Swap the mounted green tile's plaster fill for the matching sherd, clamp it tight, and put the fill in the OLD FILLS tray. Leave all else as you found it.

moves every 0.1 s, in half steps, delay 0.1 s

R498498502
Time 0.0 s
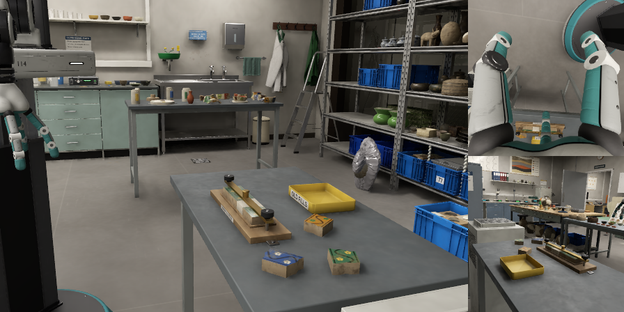C514 R382556461500600500550500587158t500410647i585472647m553573647r447573647l415472647e361408512

B502499502
B507495507
B514489514
B522483521
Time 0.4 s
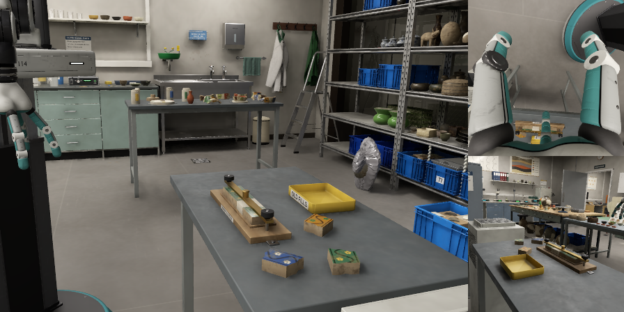C514 R384556461500600500549500587158t500410647i585472647m553573647r447573647l415472647e362408511

B529479527
B534475533
B539471538
B544468543
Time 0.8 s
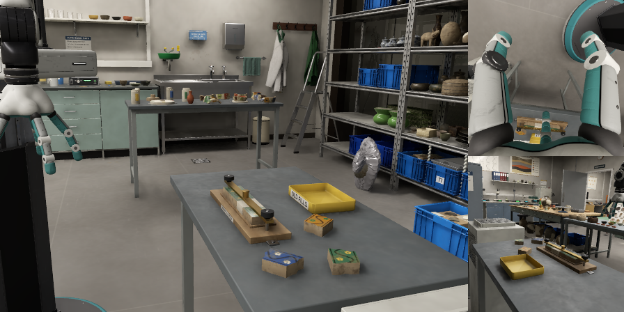C514 R401556451500600500541500591158t500410647i585472647m553573647r447573647l415472647e373408501

B548466546
B551464549
B553463550
B553462551
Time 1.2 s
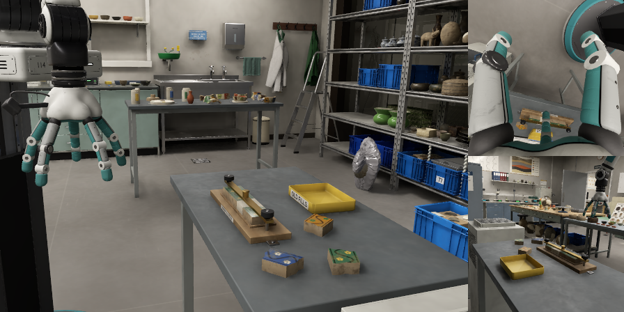C514 R429556439500600500527500596158t500410647i585472647m553573647r447573647l415472647e394408485

B553463551
B551464550
B549465547
B545467543
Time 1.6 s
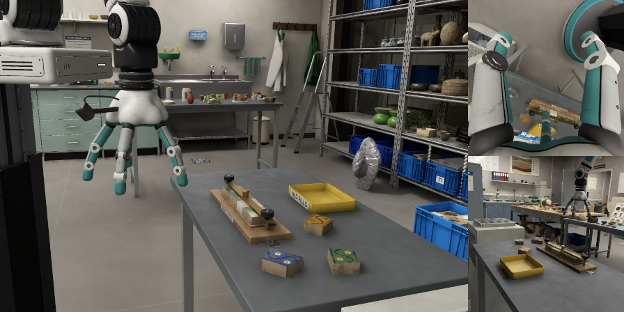C514 R461556431500600500512500599158t500410647i585472647m553573647r447573647l415472647e419408471

B541471539
B536475535
B530478530
B523482523
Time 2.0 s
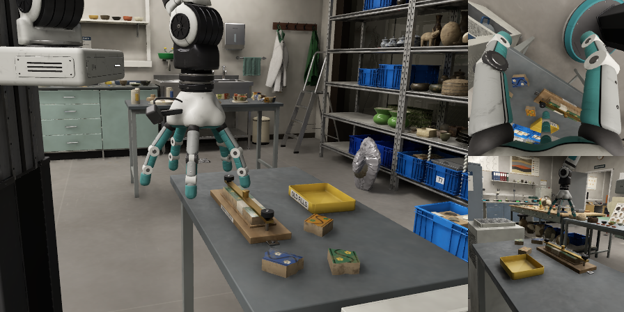C514 R486556429500600500501500600158t500410647i585472647m553573647r447573647l415472647e440408463

B516488516
B509493509
hold
hold
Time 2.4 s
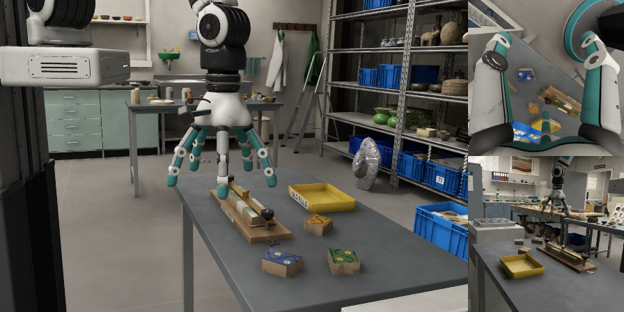C514 R495556429500600500496500600158t500410647i585472647m553573647r447573647l415472647e450407461

hold
hold
hold
R508504515500532500500t500503500i497501500m498498500r502498500l503501500
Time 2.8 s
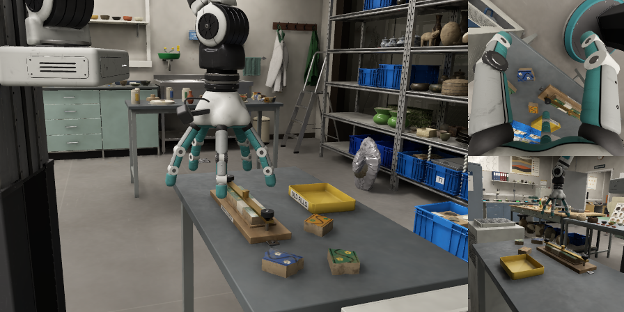C514 R494556429500600500497500600158t500410647i585472647m553573647r447573647l415472647e450408461

R515510532500566500500t500506500i494502500m496495500r504495500l506502500
R518512540500586500500t500509500i491503500m495493500r505493500l509503500
R520512537500592498500t500510500i491503500m494492500r506492500l509503500
R517512534500594498500t500509500i490503500m494491500r506491500l510503500
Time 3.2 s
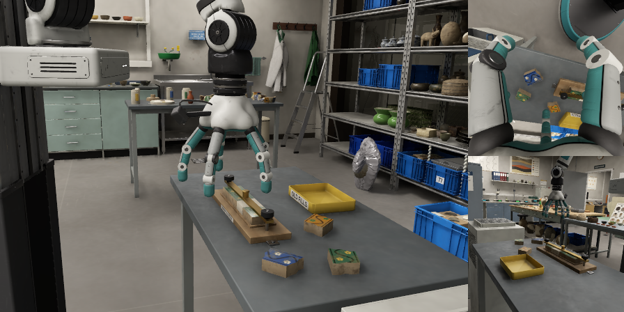C514 R498559435500600500545500589149t500418647i578475647m548567647r452567647l422475647e453409463

R515510532500596500500t500507500i490503500m494491500r506491500l510503500
R515508532500596500500t500505500i490503500m494491500r506491500l510503500
R517508530500596500500t500505500i490504500m494491500r506491500l510504500
R516510528502596500500t500506500i490504500m494491500r506491500l510504500
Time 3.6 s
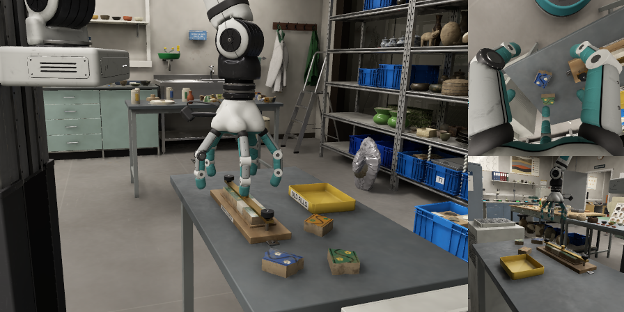C514 R503561443500600499596501529123t500428647i565479647m540555647r460555647l435479647e457411466

R514510528502594498500t500507500i490504500m493491500r507491500l510504500
R514508526500594498500t500508500i489503500m493491500r507491500l511503500
R514506526500596500500t500509500i489503500m493491500r507491500l511503500
R514508526500596500500t500509500i489503500m493491500r507491500l511503500
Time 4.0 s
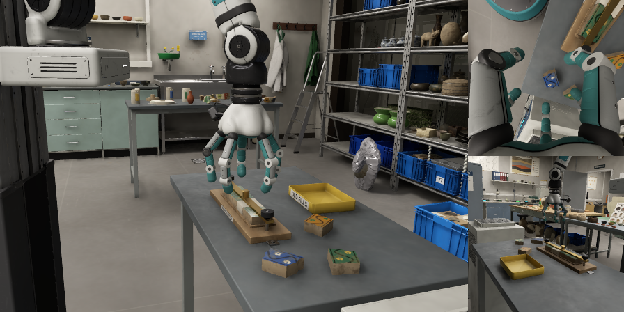C514 R506563448500600500594500467102t500435647i554483647m533546647r467546647l446483647e460412468

R512510528500596500500t500509500i489504500m493490500r507491500l511504500
R512508526500596500500t500508500i489504500m493490500r507490500l511504500
R514506526500596498500t500509500i488504500m493490500r507490500l512504500
R514508526500594498500t500510500i488504500m493490500r507490500l512504500
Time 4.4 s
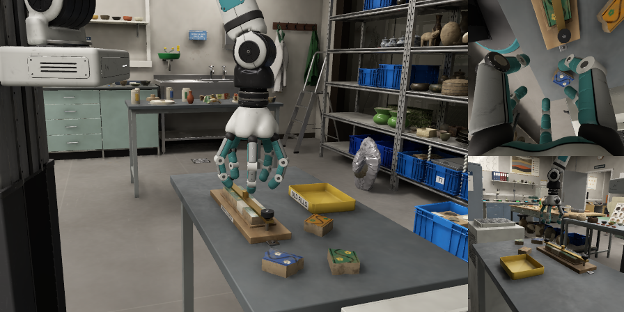C514 R509566454499600500549500413077t500446647i542487647m525535647r475535647l458487647e463414471

R514510526502594500500t500511500i489503500m493491500r507491500l511504500
R514510528502596500500t500512499i494502499m496495499r504495499l506502499
R514508528500596500500t500512499i495501499m497496499r503496499l505501499
R514510528500596498500t500512500
